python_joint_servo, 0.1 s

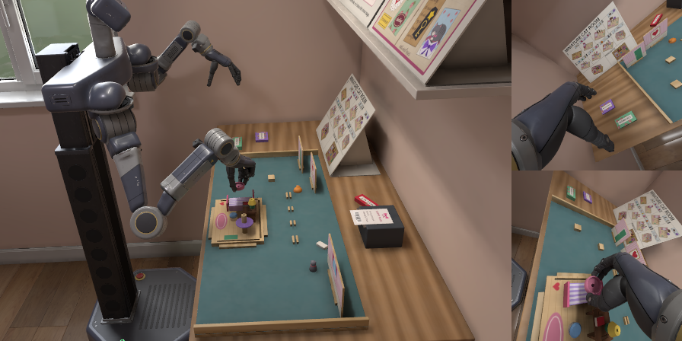R joints 55 39 -65 112 61 -89 -24, 420 -129 909, -1 1 -100, 50 86 0, 34, tips 15 21 124, 24 70 125, 6 70 125, -10 41 59, -22 41 53. L joints 91 77 -49 119 83 -98 19, 367 368 1090, 0 0 -100, -100 0 0, 96, tips 15 12 123, 21 -106 124, 4 -106 125, -13 -107 122, -28 -104 102. Torso joints 560. Base. Camera 479 -1437 1697, 0 87 -49, 100 -2 -4
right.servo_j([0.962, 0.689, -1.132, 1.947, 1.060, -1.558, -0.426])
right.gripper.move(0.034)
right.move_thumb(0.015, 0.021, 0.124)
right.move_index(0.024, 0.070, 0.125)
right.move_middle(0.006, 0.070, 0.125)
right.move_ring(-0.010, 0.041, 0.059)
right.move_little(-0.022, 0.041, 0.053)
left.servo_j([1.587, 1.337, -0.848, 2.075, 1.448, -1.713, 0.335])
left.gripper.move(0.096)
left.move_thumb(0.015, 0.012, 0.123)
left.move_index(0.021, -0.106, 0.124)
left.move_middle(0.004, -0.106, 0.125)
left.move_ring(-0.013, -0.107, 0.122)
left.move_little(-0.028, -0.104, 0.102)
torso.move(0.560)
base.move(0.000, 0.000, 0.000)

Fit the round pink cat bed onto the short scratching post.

right.servo_j([1.042, 0.747, -1.052, 1.896, 1.182, -1.633, -0.529])
right.gripper.move(0.019)
right.move_thumb(0.016, 0.028, 0.123)
right.move_index(0.024, 0.068, 0.125)
right.move_middle(0.006, 0.066, 0.124)
right.move_little(-0.021, 0.041, 0.053)
left.servo_j([1.587, 1.337, -0.847, 2.074, 1.448, -1.713, 0.335])
